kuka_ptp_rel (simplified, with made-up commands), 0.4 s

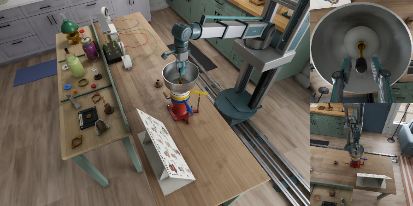R joints -15 111 186 186 0 -110 16, 802 207 386, 0 0 -100, -1 -100 0, 40. Torso joints 629. Camera 1167 917 1071, -16 -62 -77, -93 36 -9

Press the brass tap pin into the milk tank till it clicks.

PTP_REL {A1 0.39, A2 2.06, A3 5.4, A4 5.4, A5 0.00, A6 -2.07, A7 -0.39}
GRIP(79.9)
